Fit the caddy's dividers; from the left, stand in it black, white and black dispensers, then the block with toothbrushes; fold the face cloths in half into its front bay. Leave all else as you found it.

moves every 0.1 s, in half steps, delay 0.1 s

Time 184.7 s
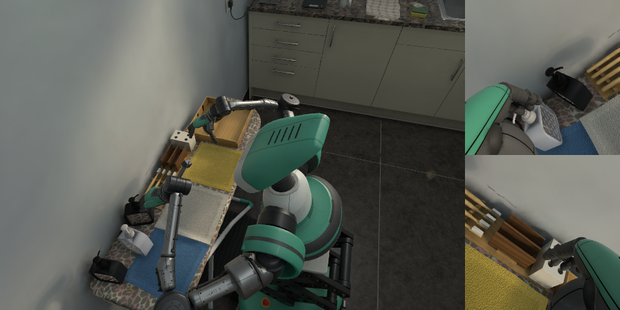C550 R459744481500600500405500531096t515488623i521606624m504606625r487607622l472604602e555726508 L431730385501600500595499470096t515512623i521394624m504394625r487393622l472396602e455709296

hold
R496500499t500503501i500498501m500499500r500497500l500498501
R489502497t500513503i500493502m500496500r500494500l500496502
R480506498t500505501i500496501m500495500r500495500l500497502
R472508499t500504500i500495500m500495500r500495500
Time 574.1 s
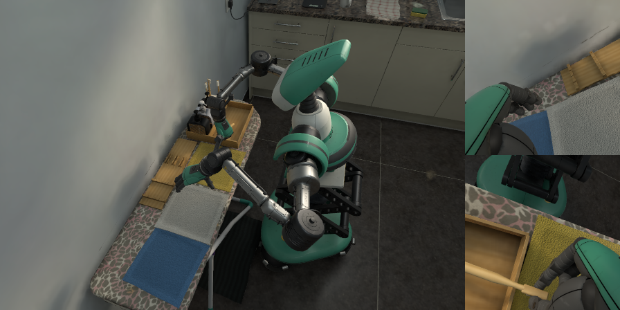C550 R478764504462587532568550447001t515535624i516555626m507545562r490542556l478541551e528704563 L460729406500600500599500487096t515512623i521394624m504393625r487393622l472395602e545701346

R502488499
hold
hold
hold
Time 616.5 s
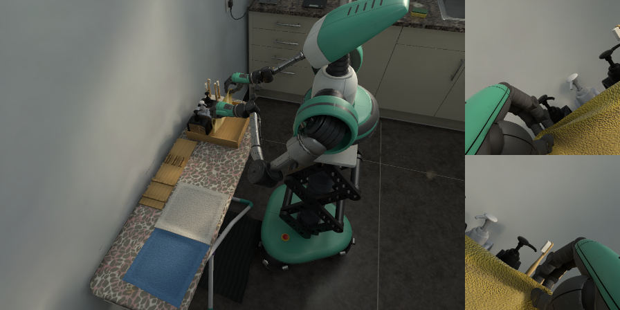C550 R489749569449585509417448521001t518544622i523560625m506559625r490543556l478542551e611696587 L474749521452585522580552470003t516457622i524440625m506439626r490457556l478458551e523728417

R498532507 L497532505
R498518501 L500518500
hold
R502500499
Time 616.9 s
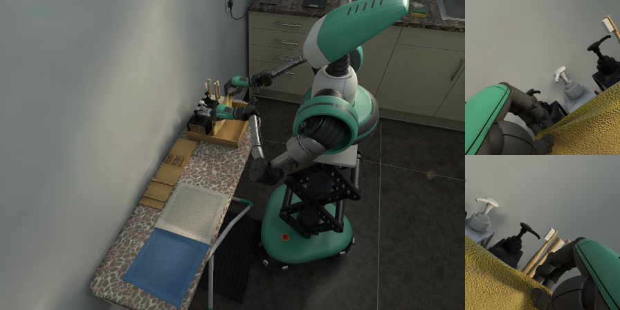C550 R489756572448585509418447521001t518544622i523560625m506559625r490543556l478542551e611700585 L473756523452585522579553470003t516457622i524440625m506439626r490457556l478458551e525729420

hold
hold
hold
hold
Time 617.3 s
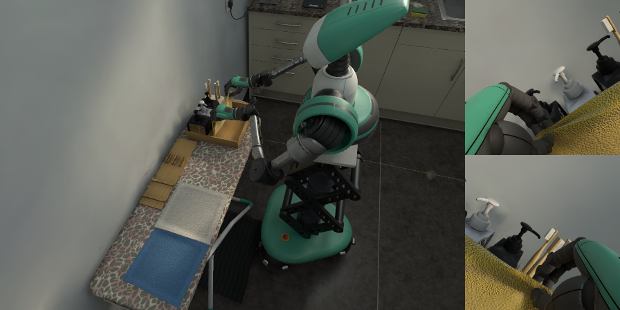C550 R489756572448585509418447521001t518544622i523560625m506559625r490543556l478542551e611700585 L473756523452585522579553470003t516457622i524440625m506439626r490457556l478458551e525729419

L499498498
hold
hold
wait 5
R496502501 L496502501
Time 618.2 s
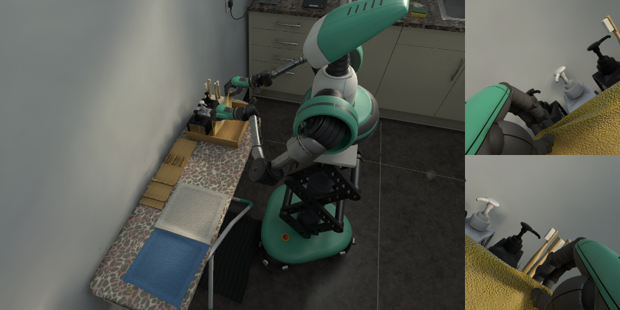C550 R489756572448585509418447521001t518544622i523560625m506559625r490543556l478542551e611700585 L473756523452585522579553470003t516457622i524440625m506439626r490457556l478458551e524729419

R494506502 L494506502
R494512502 L494512502
R498514501 L498514501
R506514498e499502498 L506514498
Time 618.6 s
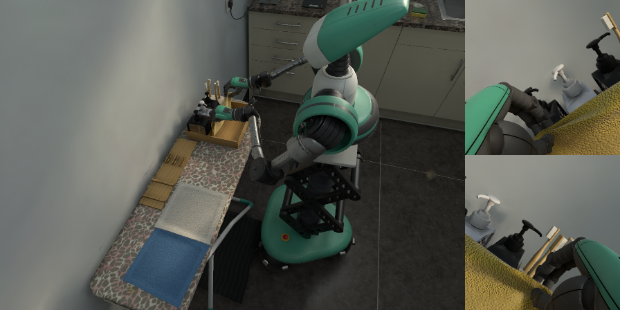C550 R488758572448585509418447521001t518544622i523560625m506559625r490543556l478542551e610701584 L472757523452585522579553470003t516457622i524440625m506439626r490457556l478458551e525729420

R511512496 L513512496
R518510496 L519512494
R523512492 L521512493
R523510492499500498500 L523510492499500498500
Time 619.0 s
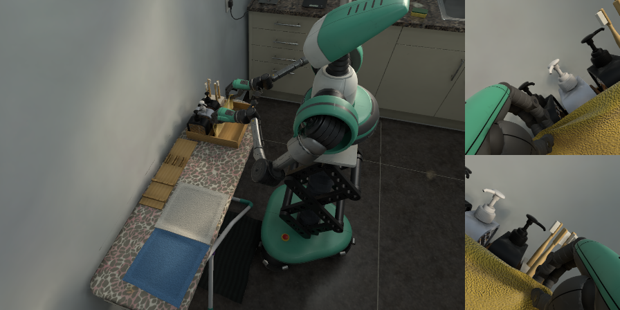C550 R491761571448585509418447521001t518544622i523560625m506559625r490543556l478542551e612701584 L475760522452585522579553470003t516457622i524440625m506439626r490457556l478458551e527730419

R523510492 L523510492
R522510495499500496500 L521510493499500496500
R521512493499500496500 L521512493499500496500
R521512493498500494500 L521512493499500496500
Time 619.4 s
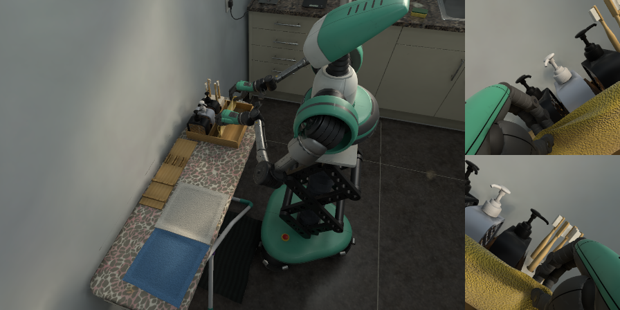C550 R496763570450586509417449521001t518544622i523560625m506559625r490543556l478542551e614700584 L480763521454586521581551470003t516457622i524440625m506439626r490457556l478458551e529732417

R521514493 L519514494499500496500e503502495
R519514494501500496500 L519514494498500494500e501502496
R519516494498500494500 L519514494498500494500
R517514494498500494500 L519516494498500494500
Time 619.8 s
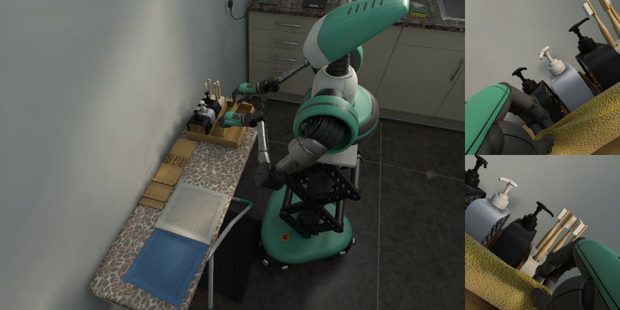C550 R500766568453588508415452522001t518544622i523560625m506559625r490543556l478542551e616699585 L484766520457588520582547469003t516457622i524440625m506440626r490457556l478458551e530733416

R517516494498500494500 L517516494498500494500
R515518495499500492500 L515518495496500495500
R513520496499500492500 L513518496496500493500
R514520498497500492500 L513520496497500492500
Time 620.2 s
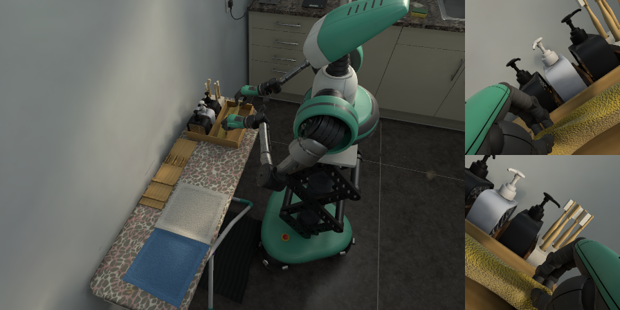C550 R503769567457590507413456522001t518544622i523560625m506559625r490543556l478542551e616698585 L487769519460590519584544468003t516457622i524440625m506440626r490457556l478458551e531733416

R513520496497500492500 L513520496497500492500
R511520496497500492500 L511522496497500492500
R509520497497500492500 L509520497497500492500
R508520497499500492500 L508520497497500491500
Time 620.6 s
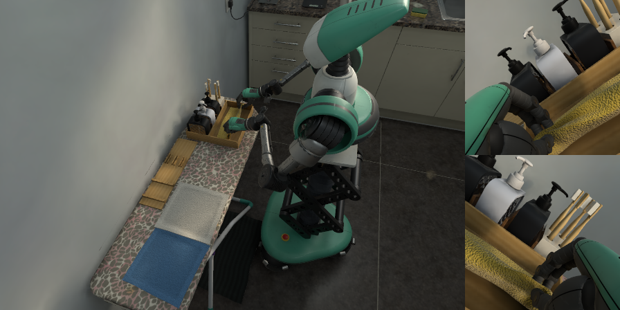C550 R506774566462593505410462523001t518543622i523559625m506559625r490543556l478542551e616699585 L490774518466592517587538467003t516458622i524440625m506440625r490457556l478458551e533734416

R506520498499500492500 L506520498497500491500
R506516498497500492500 L504516499
R504510499498500494500 L504512499499500496500
R502504499 L504506499
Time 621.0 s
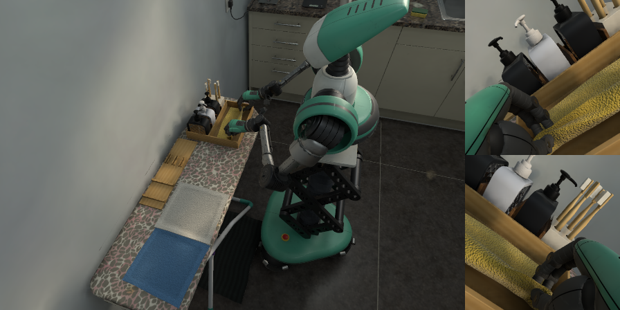C550 R507778566467594505409467524001t518543622i523559625m506559625r490543556l478542551e615699585 L492778517470594515588533467003t516458622i524440625m506440625r490457556l478458551e533735416

hold
R500500500
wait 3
Rt500512495i498490496m499491495r500500501l500500501 Lt501486494i498509497m500509495r500500501l500500501
Rt499503499i499495498m499496498r500499502 Lt500496498i499504498m500505497r500502503l500500503
Rt498492502i500501500m500501500r500499505l501498505 Lt499507501i500499500m500500499r500503506l501502506
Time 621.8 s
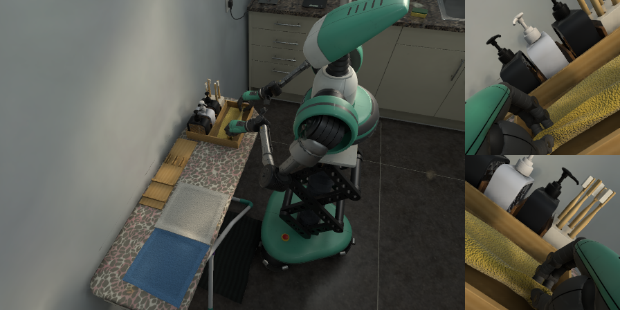C550 R507778566468595505408467524001t517543622i523560625m506559625r490543556l478542551e615700585 L492778517471594515588533467003t516458622i523440625m506440625r490457556l478458551e533735416

Rt498488503i500503500m500503500r500498505l501497507 Lt499511502i500498500m500498500r500502508l501502507
Rt498488502m501504500r500499504 Lt499511502
Rt498492501 Lt499508502i500499501r500500504l501501503
Rt499498500m500501500r500500502l500500502 Lt500502501l500500501
